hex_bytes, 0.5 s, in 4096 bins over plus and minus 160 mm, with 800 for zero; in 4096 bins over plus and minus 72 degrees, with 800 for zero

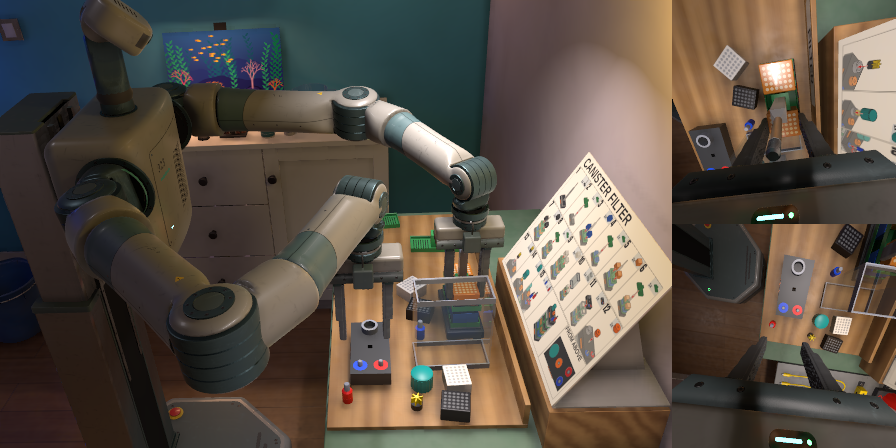R 10 730 839, 0 100 0, 100 0 -1, 63. L 222 806 1037, 0 100 0, 100 0 -1, 52. Base. Camera 1720, -3 52 85, 100 5 0

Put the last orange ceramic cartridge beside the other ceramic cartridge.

8008008008008008008178027F984C8008008009D8800800800
